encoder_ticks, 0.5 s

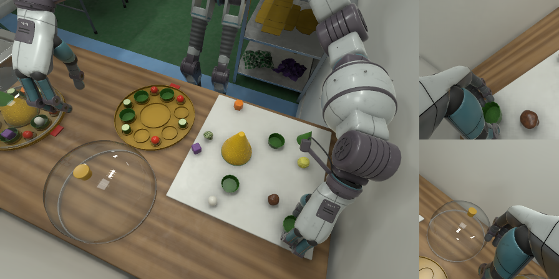R joints 90 28 -55 96 -140 88 -134, 840 -54 236, 0 0 -100, 100 9 0, 48, tips 21 24 153, 34 92 155, 9 92 154. L joints 69 44 -26 62 56 -60 -10, 889 553 40, 0 0 -100, -100 10 0, 44, tips 22 -25 153, 34 -90 154, 9 -90 154. Torso joints 463. Base. Camera 1049 360 624, -47 -15 -87, -35 94 3
3067,2365,1423,3135,456,3048,522,48,21,24,153,34,92,155,9,92,154,2835,2551,1749,2748,2681,1368,1935,44,22,-25,153,34,-90,154,9,-90,154,463,0,0,2048

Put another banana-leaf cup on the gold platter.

3067,2365,1423,3134,456,3047,522,48,22,24,153,34,92,154,9,92,155,2825,2562,1745,2884,2680,1295,1987,29,22,-35,151,34,-83,153,9,-84,152,463,0,0,2048
